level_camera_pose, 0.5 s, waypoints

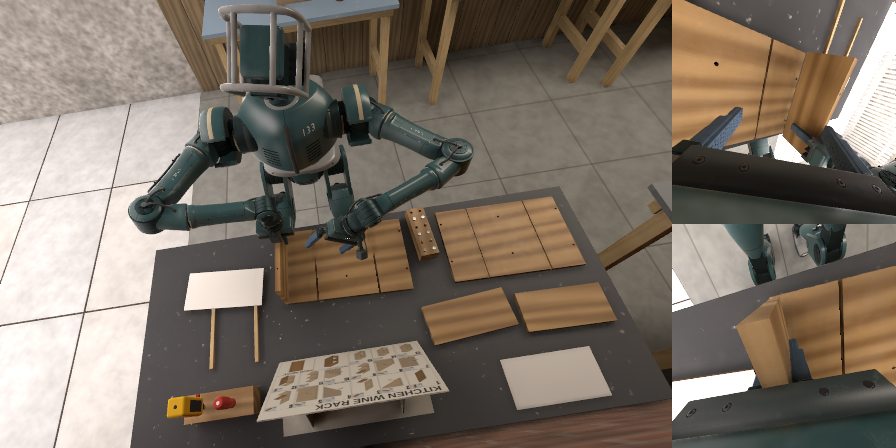R -266 1028 507, 0 100 0, 100 0 9, 16. L -106 938 439, -61 79 -7, -78 -62 -10, 110. Base. Camera 1105, -7 87 48, 100 8 0
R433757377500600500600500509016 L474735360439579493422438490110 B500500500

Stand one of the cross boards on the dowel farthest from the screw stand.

R433758377501600499600500509000 L474734360
